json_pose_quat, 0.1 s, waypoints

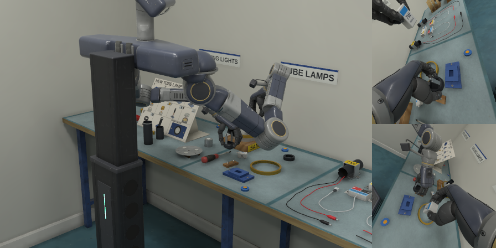R 504 -142 289, 0 0 -100, 32 95 0, 22, tips 15 29 124, 23 66 126, 6 65 125, -10 43 56, -22 42 50. L 490 -3 137, 0 0 -100, -46 89 0, 40, tips 14 -19 124, 24 -73 125, 6 -74 125, -10 -43 56, -22 -42 51. Base. Camera -976 -1252 858, 66 68 -31, 72 -69 0
{"right": {"position": [0.504, -0.142, 0.289], "rotation": [0.001, -0.162, -0.987, -0.002], "gripper": 0.022, "thumb": [0.015, 0.029, 0.124], "index": [0.023, 0.066, 0.126], "middle": [0.006, 0.065, 0.125], "ring": [-0.010, 0.043, 0.056], "little": [-0.022, 0.042, 0.050]}, "left": {"position": [0.490, -0.003, 0.137], "rotation": [0.001, -0.236, 0.972, 0.002], "gripper": 0.040, "thumb": [0.014, -0.019, 0.124], "index": [0.024, -0.073, 0.125], "middle": [0.006, -0.074, 0.125], "ring": [-0.010, -0.043, 0.056], "little": [-0.022, -0.042, 0.051]}, "base": [0.000, 0.000, 0.000]}

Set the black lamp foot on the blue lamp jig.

{"right": {"position": [0.505, -0.140, 0.289], "rotation": [0.001, -0.162, -0.987, 0.000], "gripper": 0.007, "thumb": [0.018, 0.056, 0.114], "index": [0.022, 0.051, 0.120], "middle": [0.005, 0.051, 0.119], "little": [-0.021, 0.041, 0.051]}, "left": {"position": [0.491, -0.001, 0.137], "rotation": [0.000, -0.240, 0.971, -0.001], "gripper": 0.025, "thumb": [0.017, -0.051, 0.115], "index": [0.022, -0.056, 0.121], "middle": [0.006, -0.058, 0.120], "ring": [-0.010, -0.042, 0.056], "little": [-0.021, -0.041, 0.052]}, "base": [-0.016, -0.051, -0.024]}
